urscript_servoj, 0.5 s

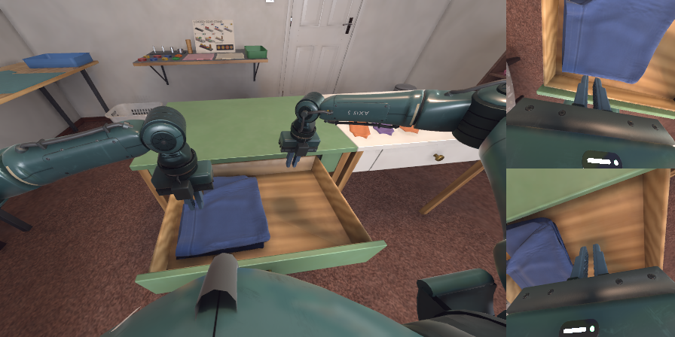R joints 101 42 -110 91 -85 71 -128, 527 -209 167, 11 4 -99, -7 -100 -5, 11. L joints 84 34 -80 117 88 -98 83, 376 91 202, 1 -1 -100, 0 -100 1, 10. Torso joints 202. Base. Head -9 43. Camera 111 -12 553, 72 -11 -68, -15 -99 0
servoj([1.7673, 0.7259, -1.9207, 1.5959, -1.4805, 1.2451, -2.2263]) # right
rq_move(230) # right
servoj([1.4590, 0.5896, -1.3978, 2.0459, 1.5313, -1.7025, 1.4475]) # left
rq_move(231) # left
set_torso([0.202])
set_base([0.000, 0.000, 0.0000])
set_head([-0.1490, 0.7520])

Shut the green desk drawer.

servoj([1.8282, 0.8433, -1.9371, 1.7206, -1.5239, 1.2963, -2.1707]) # right
rq_move(255) # right
servoj([1.4234, 0.9243, -1.3491, 2.1262, 1.5475, -1.6992, 1.1918]) # left
rq_move(255) # left
set_base([0.000, 0.000, -0.0001])
